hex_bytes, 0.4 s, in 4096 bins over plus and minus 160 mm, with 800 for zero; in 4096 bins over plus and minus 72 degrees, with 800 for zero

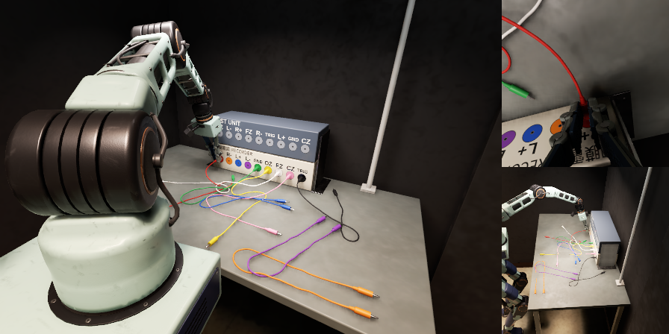R -133 379 995, 17 94 29, -87 1 49, 11. Base. Camera 444, 1 39 92, 100 -3 0

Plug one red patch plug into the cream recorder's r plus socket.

7768008268017E97F6FFF7FB801801
